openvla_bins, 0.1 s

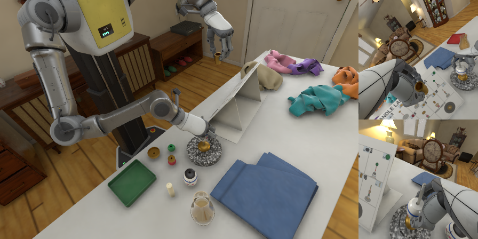R 98 52 750, 30 40 87, 85 30 -43, 48, tips 13 17 134, 25 81 136, 7 82 135, -11 46 60. L 154 -254 722, 13 70 70, -66 -47 59, 20, tips 16 -33 133, 26 -70 135, 7 -68 135, -11 -47 60. Camera 1492, -12 -70 -70

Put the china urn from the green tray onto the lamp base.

129 133 133 128 128 128 82 128 128 128 128 128 128 128 128 128 128 128 128 128 128 128 128 128 128 14 128 128 128 128 128 128 128 128 128 128 128 128
